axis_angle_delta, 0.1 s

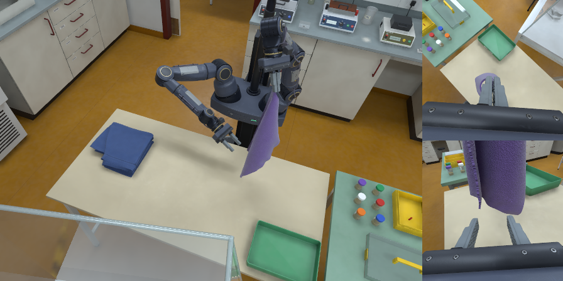R 443 19 182, 33 87 -38, 94 -35 0, 50. L 505 146 671, 40 35 -85, 66 -75 0, 2. Base. Camera 1422 170 1410, -61 -18 -77, -33 94 5

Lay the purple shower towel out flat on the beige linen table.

right position: 0.2 1.7 0.2; rotation: -0.68 -0.73 0.02 0.1; gripper: 4.2
left rotation: 0.30 0.22 0.93 0.1; gripper: 0.0
base: 0.0 0.0 0.0
